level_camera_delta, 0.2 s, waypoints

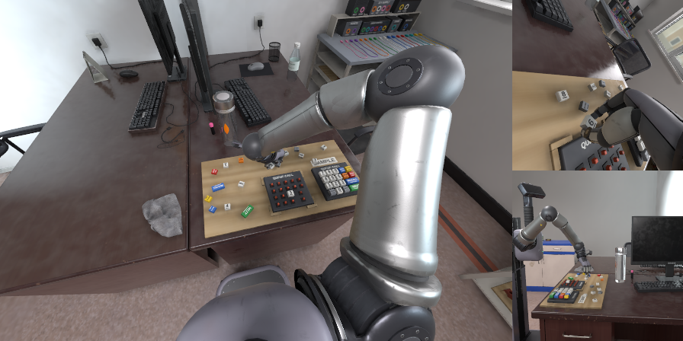R 56 498 376, -1 100 0, 70 1 71, 9, tips 13 22 105, 13 50 106, 6 37 55, -9 34 50. Base. Camera 572, 0 82 57, 100 0 0

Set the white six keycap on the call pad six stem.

R546502440500551499491t501510498i501491497m500500500r500501499 B500500500
